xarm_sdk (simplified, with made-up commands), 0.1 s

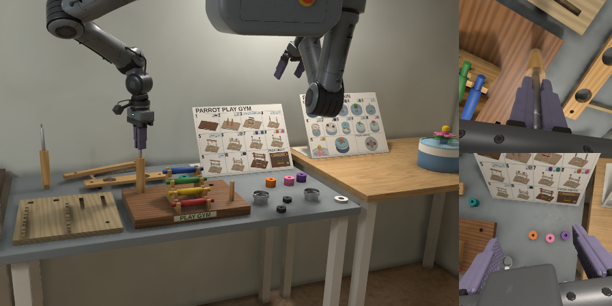R 408 -257 435, 47 17 -87, 34 -94 0, 94. L 370 293 204, 0 0 -100, 93 36 0, 11. Base. Camera -1145 481 615, 91 -30 -28, -31 -95 3
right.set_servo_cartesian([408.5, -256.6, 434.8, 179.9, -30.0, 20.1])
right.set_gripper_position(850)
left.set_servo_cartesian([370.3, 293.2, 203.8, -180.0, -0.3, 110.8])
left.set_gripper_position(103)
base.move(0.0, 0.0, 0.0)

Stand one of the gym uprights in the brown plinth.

right.set_servo_cartesian([408.5, -256.7, 434.9, 179.8, -30.0, 20.1])
left.set_servo_cartesian([369.9, 293.0, 201.8, -180.0, -0.3, 111.0])
left.set_gripper_position(275)
base.move(0.0, -0.1, 0.0)
